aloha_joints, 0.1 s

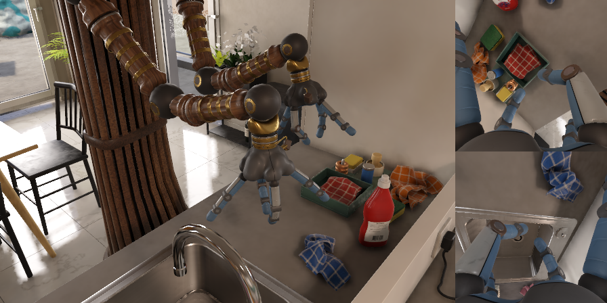R joints -7 39 20 74 -15 -102 28, 827 -319 1085, 14 -7 -99, 73 -67 15, 25, tips 0 -22 179, 146 0 158, 0 23 179, -146 0 157. L joints -39 31 31 95 -17 -103 83, 761 47 1129, 31 -3 -95, -18 -98 -2, 43, tips 0 31 179, 144 0 160, 0 -31 179, -144 0 160. Torso joints 602. Base. Camera 1223 -991 1686, -54 69 -48, 80 60 -3
[-0.687, 0.546, 0.533, 1.664, -0.295, -1.799, 1.449, 0.22, 0.000, 0.031, 0.179, 0.144, 0.000, 0.160, 0.000, -0.031, 0.179, -0.144, 0.000, 0.160, -0.125, 0.683, 0.342, 1.292, -0.269, -1.783, 0.496, 0.13, 0.000, -0.022, 0.179, 0.146, 0.000, 0.158, 0.000, 0.023, 0.179, -0.146, 0.000, 0.157, 0.602, 0.000, 0.000, 0.000]

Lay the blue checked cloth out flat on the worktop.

[-0.704, 0.535, 0.529, 1.690, -0.296, -1.804, 1.462, 0.22, 0.000, 0.031, 0.179, 0.147, 0.000, 0.157, 0.000, -0.032, 0.179, -0.147, 0.000, 0.156, -0.148, 0.731, 0.355, 1.213, -0.311, -1.758, 0.646, 0.13, 0.000, -0.023, 0.179, 0.146, 0.000, 0.157, -0.001, 0.023, 0.179, -0.147, 0.000, 0.158, 0.602, 0.000, 0.000, 0.000]
